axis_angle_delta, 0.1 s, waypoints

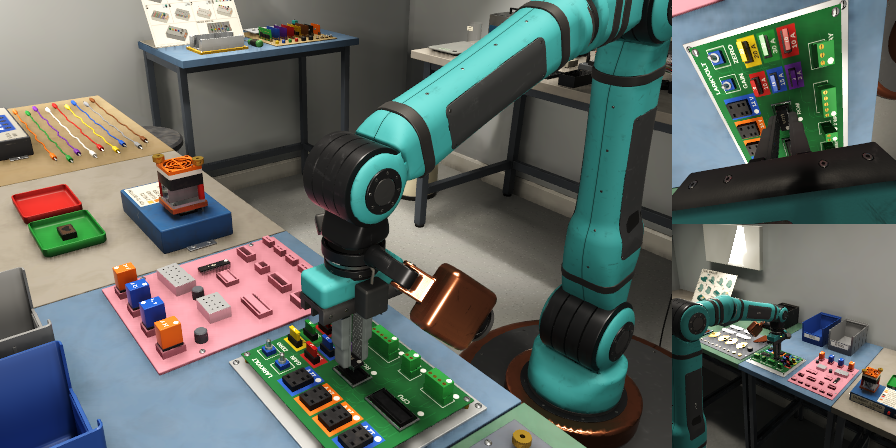R 617 198 44, 0 -1 -100, -97 -26 0, 14. Camera 838 751 512, -30 -84 -45, -94 34 0

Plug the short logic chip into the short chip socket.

position: -0.1 0.2 -0.6; rotation: 0.43 0.79 0.44 0.2; gripper: 0.0
